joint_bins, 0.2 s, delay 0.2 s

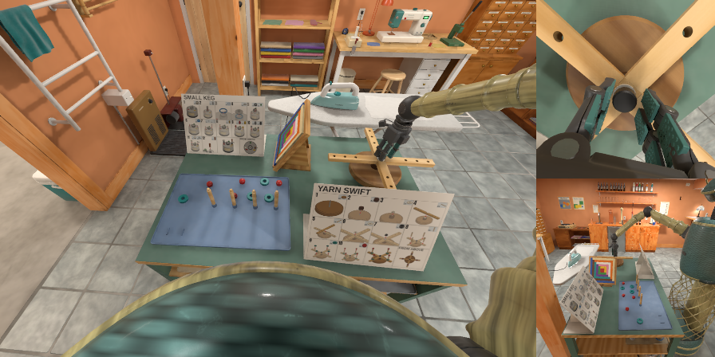R joints 119 39 22 79 130 52 167, 836 -489 927, 0 0 -100, 42 -91 0, 40. Torso joints 720. Base. Head 3 50. Camera 127 3 1564, 64 4 -77, 6 -100 0

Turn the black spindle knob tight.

126 132 136 129 119 131 85 91 128 128 128 128 128 128
